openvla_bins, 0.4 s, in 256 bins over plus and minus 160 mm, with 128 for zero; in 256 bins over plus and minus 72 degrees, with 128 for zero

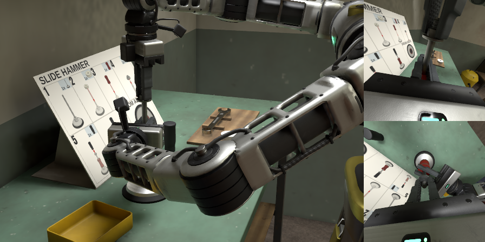R -84 -62 1060, 1 94 34, 51 29 -81, 18. L -80 3 1103, 16 -32 93, 99 5 -15, 12. Base. Camera 546, -1 -94 -34

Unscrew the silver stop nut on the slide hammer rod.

128 128 128 128 128 128 95 128 128 128 128 128 128 1 128 128 128
